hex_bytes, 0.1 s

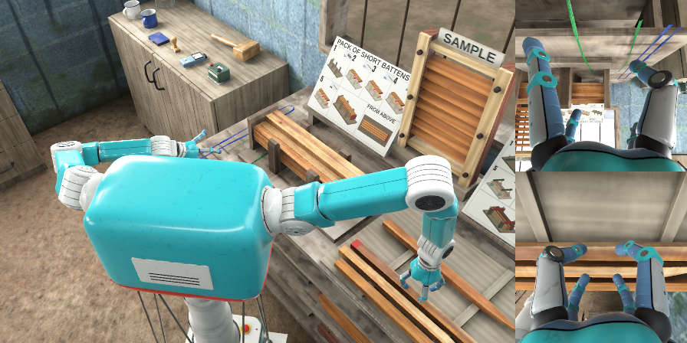R 393 1205 697, -1 100 1, -14 1 -99, 57, tips 0 -35 123, 35 0 123, 0 35 123, -35 0 123. L -253 1160 1240, 61 64 47, -79 54 30, 100, tips 0 57 123, 90 0 114, 0 -57 123, -90 0 114. Base. Camera 2093, -4 71 70, 100 6 0

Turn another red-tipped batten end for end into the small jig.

8038008208008008008B7800800800800800800800800800800800800800800800800800800356800800800800800800800800800800800800800800800
